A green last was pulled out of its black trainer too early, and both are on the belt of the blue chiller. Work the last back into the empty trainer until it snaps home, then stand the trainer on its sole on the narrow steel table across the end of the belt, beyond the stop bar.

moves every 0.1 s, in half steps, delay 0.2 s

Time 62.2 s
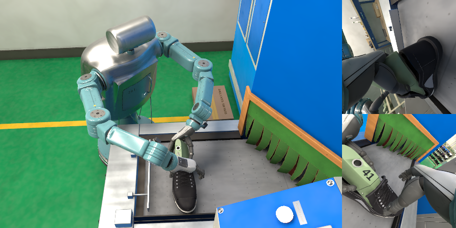C547 R510754398500600509600500502096t515490624i521604625m504604625e427712430 L506763424505551414598482495059t515490624i521414626m503419626e534731532

Lt504454486
Lt504453485i499532493m501517496
hold
Lt504453484
L503504490507500499500
L503504483513500501500
L504506477515500502500
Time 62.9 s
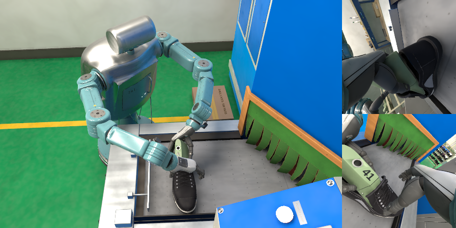C547 R510754398500600509600500502096t515490624i521604625m504604625e427712430 L507763423506552415598482496054t515487624i521417625m504419625e533730531

L503508474515500502500
hold
L501512478
hold
hold
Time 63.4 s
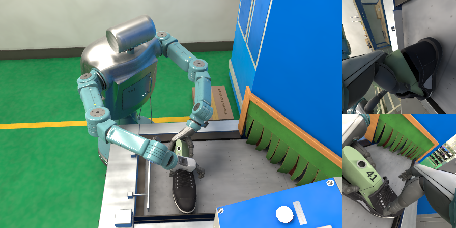C547 R510754398500600509600500502096t515490624i521604625m504604625e427712430 L507762422505558419598483494054t517487624i522417625m504419624e528728527

R496512519511490501500
R492522542517480503500
R490528545520478502500
R493528537517482503500
R497530526511488501500
R498534515
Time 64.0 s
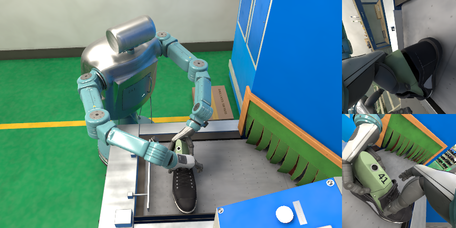C547 R508758408497598520599500516096t515490624i521604625m504604625e426715429 L507762422505559419598482494054t517487624i522417625m504419624e528728527

R498534508
R499534506
R501524503
hold
hold
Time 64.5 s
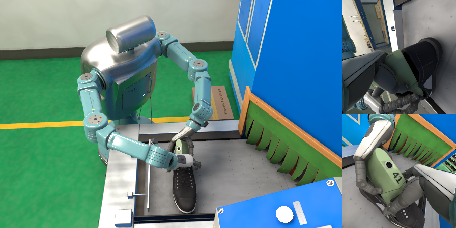C547 R507764412496598521598500518096t515490624i521604625m504604625e423718428 L507762422506559419598482494054t517488624i522417625m504419624e528728527

hold
Rt500509501i500493501m500494500
Rt500514501i500487501m500489500
Rt500514500i500488500m500488500
Rt500511500i500491499m500488500
Rt500504500i500498500m500495500
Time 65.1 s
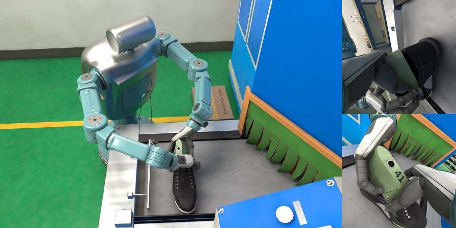C547 R507765413496598521598500518072t516504624i521590626m504592625e423718428 L507762422506559419598482494054t517488624i522417625m504419624e528728527

Ri500495500m500495500
Rt500505500i500497500m500499500
Rt500517499i500490500m500496500
R501506494t501532496i500482499m500492499
Rt502539492i499475497m500488498
Rt501532494i499478498m500490498
Rt500526496i499482499m500492499
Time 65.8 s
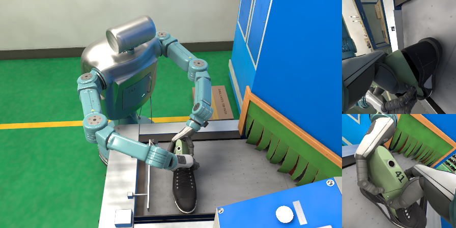C547 R507765412496598521598500518062t516510624i521587625m504587625e423718428 L507762422506559419598482494054t517488624i522417625m504419624e528728527

Rt500521497i500485499m500494499
Rt499516499i500489500m500496500
Rt499511499i500492500m500498500
Rt499509500i500494500
Rt499508500
Rt499509500i500493500
Rt499514499i500491500m500496500
Rt499518499i500489500
Ri500488500m500495500
hold
Rt499516499i500489500
Rm500496499
R501502494t500526497i499483499m500492499
R502496492t501537492i499475497m500488498
R502490488499498502500t501537492
R503484486497498501500t501537491i499473496m500487497
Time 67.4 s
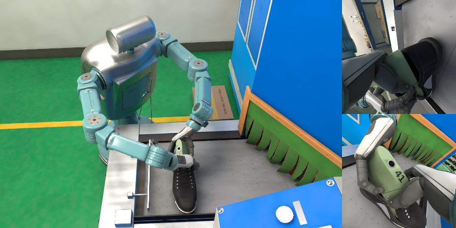C547 R507764412496598522598500518062t516510625i521587626m504586625e423718428 L507762422506559420598482494054t517488624i522417625m504419624e528728527

R503478483497500498500t500534493i499474497m500487498
R504474481497500498500t499531494i499478498m501489499
R504472481497500498500t498525495i500482498m501493499
R504474481t497517497i500488499m500497499
R504472481t498509499i500493500m499499500
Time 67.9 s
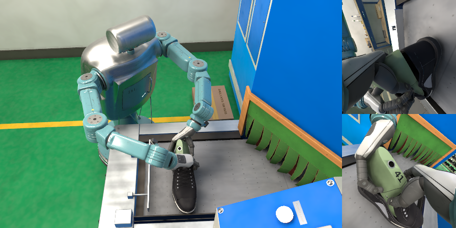C547 R507762411496598519598501519057t518512625i521586626m505584625e424717428 L507761421505559420598484494054t518488624i521417625m504420624e527727526

Rt498500500i500499500m499502500e510480506
R504480489497502498500t496498500i501502500
R504486489t496502500
Rt497512499i500497500m499495499
Rt498527496i500487499m499489498
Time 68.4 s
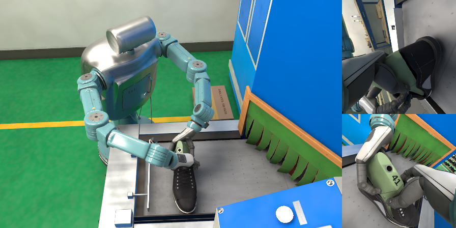C547 R507759410495598518598501519067t519506625i521585625m506590626e425714429 L507762421505559420598483494054t515488624i521418625m504420624e526728525

R502492488t500543490i499476496m499483497 L500514488501498503500
R503490486t501548486i499476495m499480496 L503520483502498505500
R503488486t499541490i500481497m498481497 L503526479501496510500
R503488483t496531492i500484497 L505528475500494512500
R504486481t495523496i501489499m499487498 L504532472501494514500
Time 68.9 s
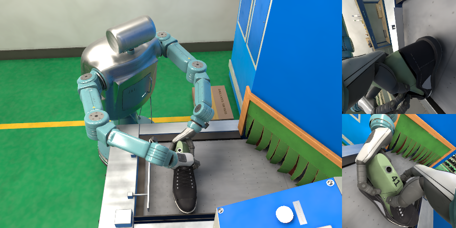C547 R507759410495598518598502519052t523516624i520578625m506588626e426714429 L507763420504559419599486494054t515488624i522418625m504419624e525729525

Rt494514498i501494500m499490499 L504532472500492516500
R503490483t494509499i501498500m499492499 L504532472
R502492485498502496500t493504500i501500500m499494499 L502528476503500499500
Rt494501500i501501500 L500530475502502492500
R500510491502500501500t495500500i501502500m499495499 L500508491502500501500
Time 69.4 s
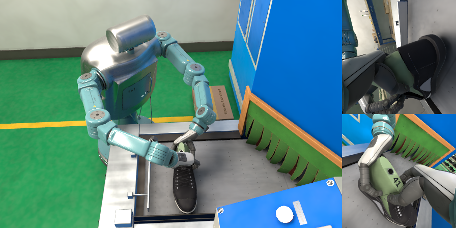C547 R507757409495598517598502519050t521518624i520578625m505588626e426714429 L508763419501559419600495498055t514489624i522418625m504420624e522731523

Ri500501500
R501508489t495502499 L502508488501500503500
hold
R499502490
Rt496501500i500501500
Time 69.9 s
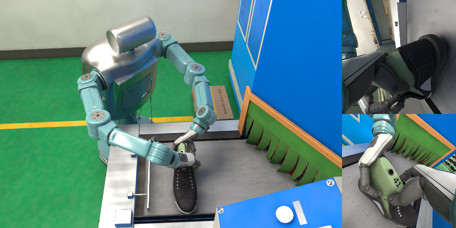C547 R508758409494598518598502519052t521516624i521580625m505587626e427714429 L508763419501559419600494497054t515488624i522418625m504420624e523731523

R500502496495504497500t496500500i500502500 L502510492498500503500
R498504503490506497500t496499500m499496499 L501514494495498502500
R499504511487508495500m499497499 L503518495492498502500
R498504515485512494500t497499500i500501500 L502520497491500504500
R496496519485514494500t498499500 L501520498489500503500
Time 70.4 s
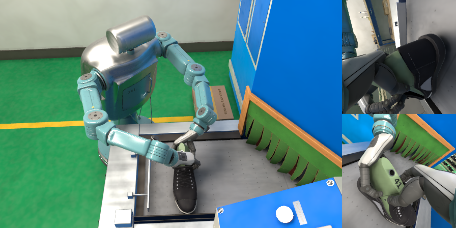C547 R508758410495599513599502516054t518515624i521581625m505587626e422712428 L508764419501557418600494497054t515488624i522418625m504420624e526733525

R496490523483514493500t498496500m500496500 L501522498490498501500
R498486524483514493500 L501522498493498501500
R499486522486512492500m500499500 L502518497495500502500
R500488516491510495500e478470506
R499490511496508495500 L502514492
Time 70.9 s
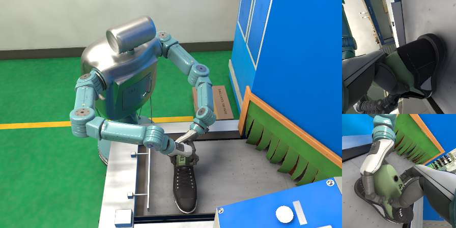C547 R507755417503600497600497503055t515512624i521582625m504582625e411706427 L508766421501550413600496498054t514488624i522418625m504420624e530737530

R500494504
hold
R501504498500500500500
hold
hold
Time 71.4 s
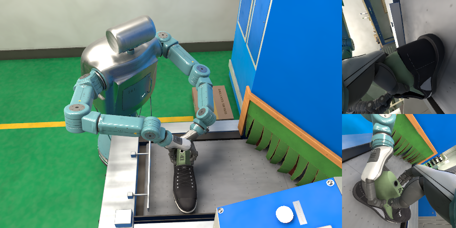C547 R507754418505600495600495500056t515511624i521582625m504583625e409702428 L508766421500549413600496498054t514488624i522418625m504420624e531738530

hold
hold
R500502496
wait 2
R502500497501500503500t500502500i500498500m500498500 L501512487502496505500
R504500498502498504500t500508500i500493500m500493500 L502514485500494509500
R504500498502496504500t500512500i500488500m500488500 L502514485499494511500
R503502495500494504500t500512500i500488500m500488500 L502514485500494512500e491504495
